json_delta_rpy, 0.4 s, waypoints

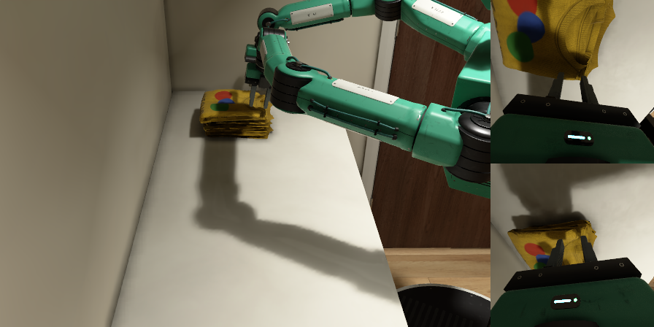R 804 -185 113, 10 15 -98, -84 -51 -17, 34. L 729 -57 115, 19 1 -98, -85 -51 -17, 34. Base. Camera 13 1252 862, 42 -72 -54, -87 -50 -1

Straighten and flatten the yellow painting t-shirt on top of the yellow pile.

{"right": {"position": {"x": 3.7, "y": 2.4, "z": -32.6}, "rotation": {"roll": -4.5, "pitch": 6.9, "yaw": -0.3}}, "left": {"position": {"x": 3.6, "y": 2.5, "z": -32.7}, "rotation": {"roll": -4.4, "pitch": 6.2, "yaw": -0.2}}, "base": {"forward": 0.0, "left": -0.1, "turn_left": 0.0}}
